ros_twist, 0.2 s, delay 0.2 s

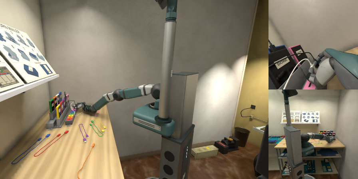R 910 173 47, 69 70 -19, 72 -66 19, 2, tips 21 35 105, 19 59 108, 6 45 63. Base. Camera -344 781 501, 61 -77 -20, -78 -62 3

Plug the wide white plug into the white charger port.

twist: {linear: {x: -0.001, y: -0.008, z: 0.045}, angular: {x: 0.00, y: 0.00, z: 0.00}}
gripper: {position: 0.000}
thumb: {thumb_x: 0.000, thumb_y: 0.000, thumb_z: 0.000}
index: {index_x: 0.000, index_y: 0.000, index_z: 0.000}
middle: {middle_x: 0.000, middle_y: 0.000, middle_z: 0.000}
cmd_vel: {linear: {x: 0.000, y: 0.000}, angular: {z: 0.00}}
